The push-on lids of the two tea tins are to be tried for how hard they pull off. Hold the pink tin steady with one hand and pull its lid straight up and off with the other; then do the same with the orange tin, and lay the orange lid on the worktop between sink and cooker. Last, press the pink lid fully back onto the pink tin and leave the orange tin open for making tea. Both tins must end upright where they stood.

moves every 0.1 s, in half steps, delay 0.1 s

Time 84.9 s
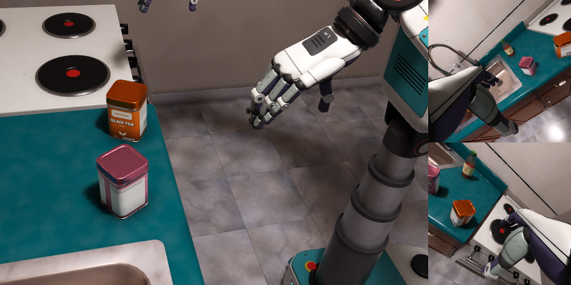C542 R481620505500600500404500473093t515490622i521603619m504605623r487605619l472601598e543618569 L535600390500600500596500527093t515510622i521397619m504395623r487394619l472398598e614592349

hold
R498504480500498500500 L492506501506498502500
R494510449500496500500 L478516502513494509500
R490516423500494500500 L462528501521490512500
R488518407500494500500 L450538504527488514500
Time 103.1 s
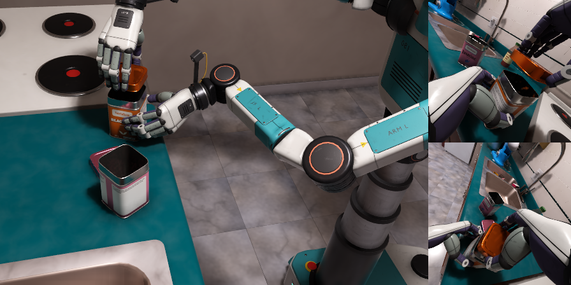C542 R464640464500600500480500402075t516505623i521595621m504595623r488594620l472590603e529608536 L467666464408534519520500598068t516493623i521410623m504411623r488413620l472415606e570656420

Re494520500 L500498498e487530493
R502496502e496522504 L500498500e487530493
R502498502e496522502 Le486530495
Re494520500 L500498500e486528495
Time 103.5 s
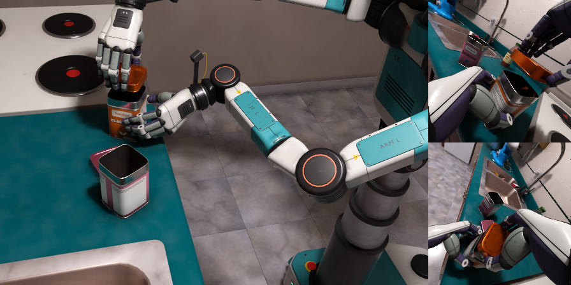C542 R464640464500600500480500402075t516505623i521595621m504595623r488594620l472590603e528612536 L467666463408534519520500598068t516493623i521410623m504411623r488413620l472415606e567663418

Re494518498 Li499526500e488526495
Re494518498 Le488524497
Re496516498 L500500500e490522497
R500500500e496514498 Le490518497
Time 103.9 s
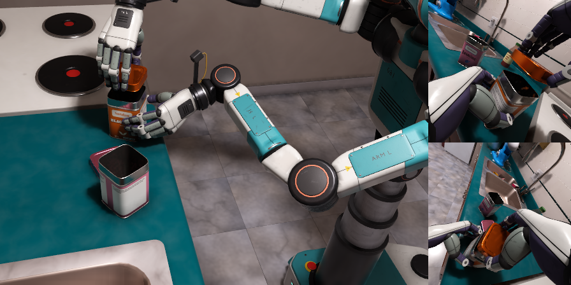C542 R464640464500600500480500402075t516505623i521595621m504595623r488594620l472590603e527617536 L467666463408534519520500598068t515493623i521410623m504411623r488413620l472415606e564669417

Re496512496
R500502500t500549485m501481499
hold
hold
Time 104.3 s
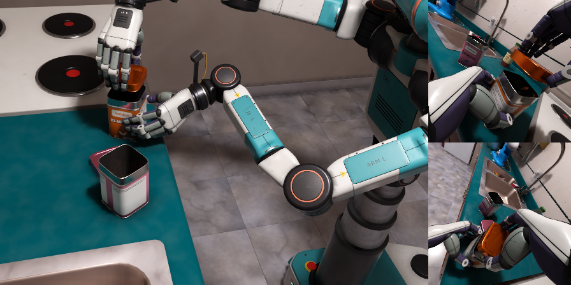C542 R464640464500600500480500402075t516505623i521595621m504595623r488594620l472590603e526619535 L467666463408534519520500598068t515493623i521410623m504411623r488413620l472415606e563672417

hold
R485510517500510500500 Lt500467493i500515501m501511499r500505500
R469518538500522500500 Lt500494500i500503500m500502500r500501500
R461514559500528500500 L500498500t500501500i500499500m500499500r500499500
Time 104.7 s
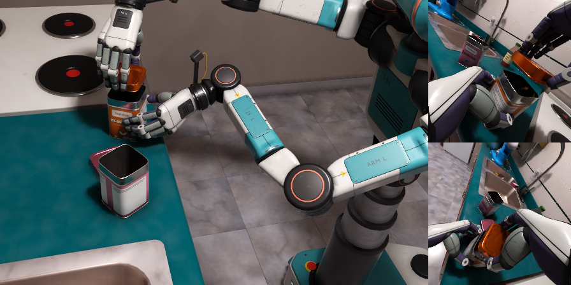C542 R463641465500600500477500403075t514505623i522595622m505595623r488595620l472590603e526620536 L467666463408534519520500598068t515493623i521410623m504411623r487413620l472415606e563672417

R458504571500532500500 Ll500499500
R454502570500534502500t503549485 Lt500499500i500499500m500499500r500499500l500498499
R451506556500534502500 Lt500499500i500499500m500499500r500498500
R450524526500532500500 Lt500502500i500497499m500496500r500496500l500496499
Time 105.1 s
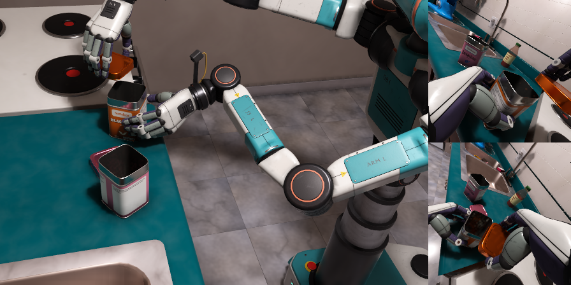C542 R453643479500600500454500411075t514505623i522595622m505595623r488595620l472590603e527620542 L467666463408534519520500598073t515497623i521408622m504410623r487411620l472414605e563671417

R450540494500530500500 Lt500507499i500493498m500493500r500492500l500492497
R457558464502524500500e490510453 Lt500509499i500491498m500490500r500493500l500492497
R466566447502518502500 L504496498t500509499i500492497m500489500r500489500l500490496
R477568442500512502500 L523478490t500508500r500491500l500492496
